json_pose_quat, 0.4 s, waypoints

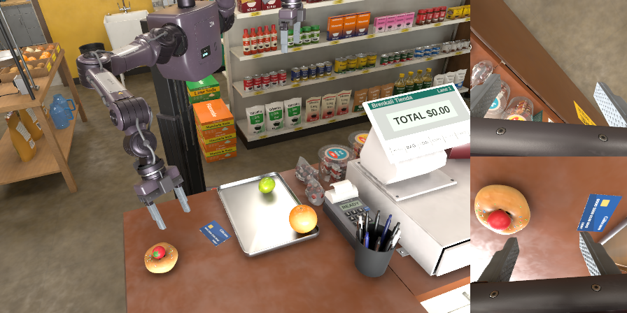R 425 -707 102, 38 -12 -92, 26 97 -2, 71. L 507 -60 371, 0 0 -100, 0 100 0, 110. Camera 900 -1173 698, -42 72 -55, 88 46 -8
{"right": {"position": [0.425, -0.707, 0.102], "rotation": [0.200, 0.125, 0.971, -0.035], "gripper": 0.071}, "left": {"position": [0.507, -0.060, 0.371], "rotation": [0.001, 0.001, -1.000, 0.000], "gripper": 0.110}}

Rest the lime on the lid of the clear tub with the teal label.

{"right": {"position": [0.483, -0.570, 0.102], "rotation": [0.169, -0.068, 0.983, -0.002]}, "left": {"position": [0.508, -0.061, 0.371]}}
